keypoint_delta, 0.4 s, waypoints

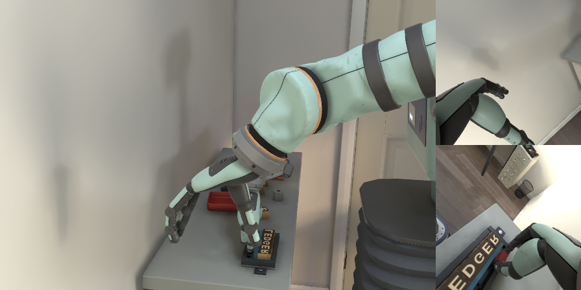R 69 476 896, 3 97 26, -20 26 -95, 8, tips 13 24 104, 13 51 105, 6 37 53. L -2 280 549, 0 100 0, 98 0 -20, 81, tips 13 10 103, 18 -89 104, 3 -90 105. Base. Camera 513, 0 28 96, 100 0 0

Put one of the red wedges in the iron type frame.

R503501513492511465495502479t502515496i502488496m500500500 L500500499500501501499500501 B500500500
